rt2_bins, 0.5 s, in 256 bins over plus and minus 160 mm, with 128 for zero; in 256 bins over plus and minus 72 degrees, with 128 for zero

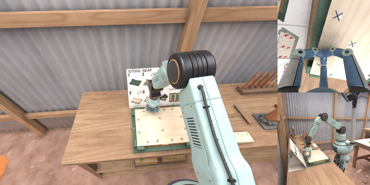R 526 65 830, 0 0 -100, -98 21 0, 0, tips 0 -5 131, 6 3 131, -6 3 132. Base. Head -5 48. Camera 47 203 1564, 67 -6 -74, -9 -100 0

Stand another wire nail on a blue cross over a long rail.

0 129 128 120 128 128 128 229 128 128 128 129 128 129 128 128 128 128 128 128 128 128
